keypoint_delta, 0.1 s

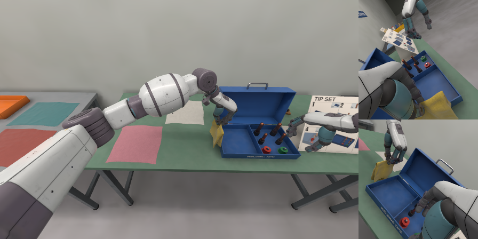R 485 434 331, 0 100 0, -30 0 95, 55, tips 21 20 153, 30 95 154, 6 96 155. L 213 481 479, 1 100 1, -100 1 0, 0, tips 21 -44 153, 28 -64 154, 6 -61 155. Base. Head 0 44. Camera 646, 0 69 72, 100 0 0

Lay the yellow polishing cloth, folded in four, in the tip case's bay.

R500500500501500495498500504t500500500m500500500 L517504502500500500500500500t503476491i500516493m501508495 B500500500
